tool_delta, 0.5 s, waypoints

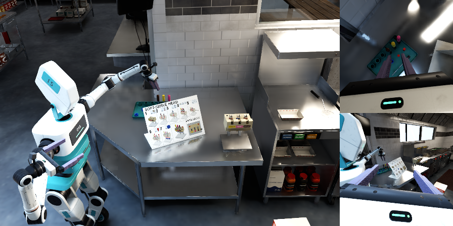R -519 954 1112, 60 7 80, 77 23 -60, 128. L -151 1160 2059, 28 91 30, 73 0 -69, 36. Base. Camera 1397, -2 56 83, 100 4 0

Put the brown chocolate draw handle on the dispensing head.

R500500500 L500446601492500518500 B500500500
